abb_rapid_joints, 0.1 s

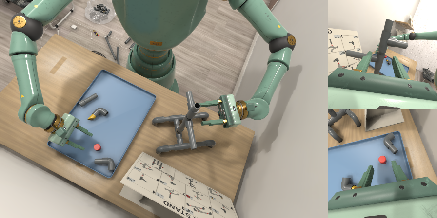R joints 78 45 -89 60 -65 60 -92, 620 -259 70, 24 66 -72, 93 -37 -3, 50. L joints 65 56 -69 88 -27 60 -117, 544 167 258, 18 -98 1, -98 -18 1, 56. Torso joints 290. Base. Camera 802 -47 921, -37 11 -92, -3 99 12
T_ROB_R: MoveAbsJ [77.9,44.9,-89.3,59.8,-65.3,59.7,-92.1], vmax, fine, tool0;
T_ROB_R: g_MoveTo 50.2;
T_ROB_L: MoveAbsJ [65.0,56.3,-68.6,87.8,-26.5,59.8,-116.7], vmax, fine, tool0;
T_ROB_L: g_MoveTo 55.9;
Set_torso [290.2];
Set_base [0.0,0.0,0.0];

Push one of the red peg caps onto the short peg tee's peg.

T_ROB_R: MoveAbsJ [76.9,45.0,-88.4,59.0,-64.7,59.7,-95.2], vmax, fine, tool0;
